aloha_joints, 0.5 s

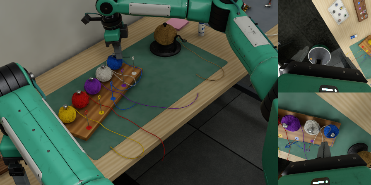R joints 110 77 -105 75 93 -100 2, 527 -672 904, -9 1 -100, -8 -100 0, 1. L joints 122 5 -103 59 -58 98 -127, 649 -17 1110, 0 0 -100, 0 -100 0, 110. Torso joints 487. Camera 395 514 1763, 4 -75 -66, -100 -1 -5
[2.134, 0.089, -1.802, 1.034, -1.004, 1.715, -2.219, 1.00, 1.913, 1.346, -1.826, 1.311, 1.623, -1.751, 0.033, 0.01, 0.487]

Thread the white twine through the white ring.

[2.134, 0.089, -1.801, 1.035, -1.004, 1.715, -2.219, 1.00, 1.916, 1.410, -1.813, 1.392, 1.608, -1.749, 0.079, 0.03, 0.487]
